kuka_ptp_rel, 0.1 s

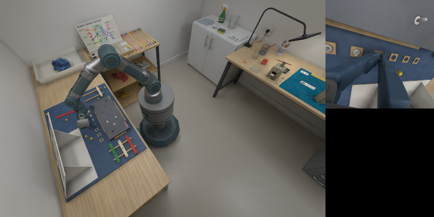R joints 7 29 100 21 55 -20, 577 3 863, 0 30 -95, 0 95 30, 4. Torso joints 48. Base. Camera 399 710 1778, -31 -47 -83, -82 58 -2

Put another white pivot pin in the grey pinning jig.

PTP_REL {A1 0.05, A2 -0.90, A3 0.26, A4 -0.16, A5 0.59, A6 0.23}
GRIP(0.0)
